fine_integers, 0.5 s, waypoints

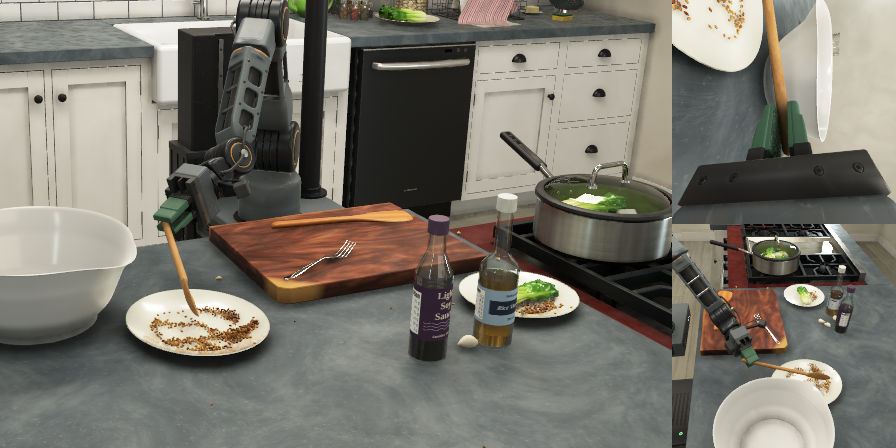R 456 -397 1041, 46 -81 -36, 12 -34 93, 11. Camera 2032 -1020 1638, -81 49 -33, 50 86 5
45576,-39671,104108,19043,4425,3820,1144

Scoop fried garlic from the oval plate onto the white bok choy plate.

45654,-44486,100942,19369,4208,3417,0
